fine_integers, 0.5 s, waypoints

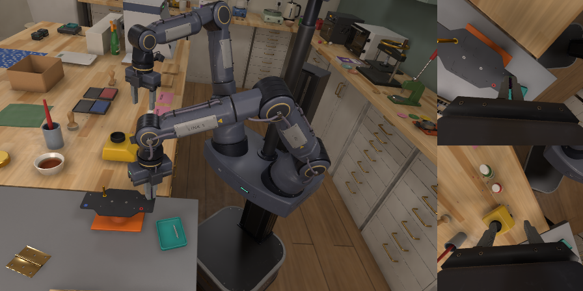R 381 -310 214, 1 0 -100, -37 93 0, 60. L 532 -35 85, 0 1 -100, -99 17 0, 5. Camera 848 453 702, -62 -52 -59, -71 69 14
38050,-31011,21417,-5984,30781,32,5958,53197,-3491,8467,-20209,23966,45,502

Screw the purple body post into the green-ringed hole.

38000,-30965,21449,-6014,30822,24,5958,53214,-3505,8420,-3530,31234,-67,0
